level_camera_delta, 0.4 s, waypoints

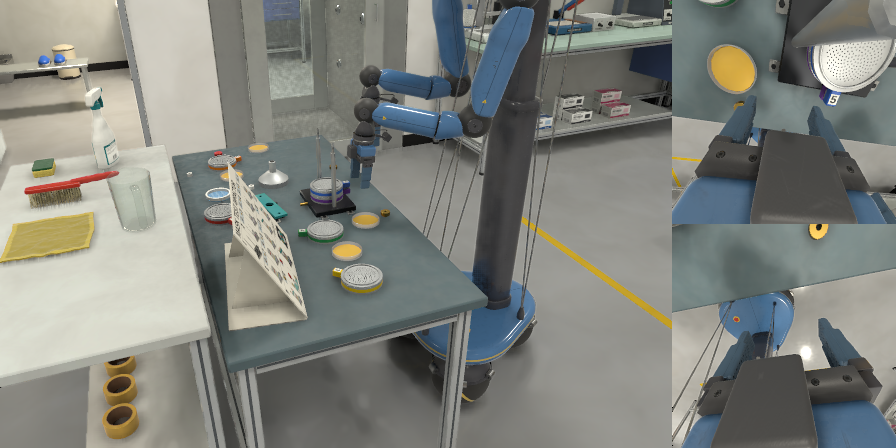R 106 689 1893, 0 100 0, -34 0 94, 93. L 59 720 1603, -9 100 -2, -34 -1 94, 75. Base. Camera 822, -1 48 88, 100 2 0

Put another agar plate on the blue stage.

L511527406496500510518 B500500500
